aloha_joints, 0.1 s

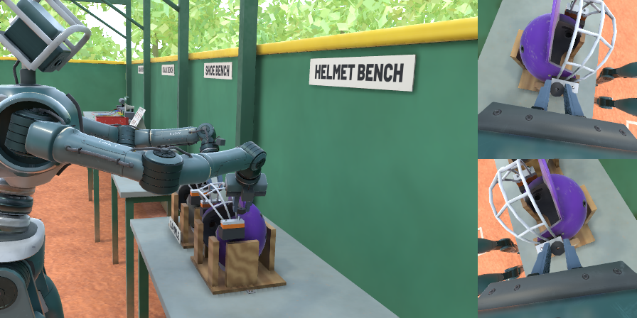R joints 75 32 -76 67 -77 69 -52, 594 -112 260, 9 56 -82, 99 -16 0, 25. L joints 67 31 -57 62 -86 82 -65, 590 148 258, 2 -57 -82, -100 -1 -1, 25. Torso joints 480. Base. Camera 148 -1361 640, 32 93 -18, 95 -32 3
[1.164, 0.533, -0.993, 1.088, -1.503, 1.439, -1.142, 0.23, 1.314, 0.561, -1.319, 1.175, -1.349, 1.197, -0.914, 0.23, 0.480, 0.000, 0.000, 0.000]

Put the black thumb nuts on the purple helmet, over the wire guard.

[1.164, 0.514, -0.999, 1.090, -1.512, 1.426, -1.124, 0.12, 1.310, 0.540, -1.323, 1.175, -1.358, 1.180, -0.898, 0.12, 0.480, 0.000, 0.000, 0.000]
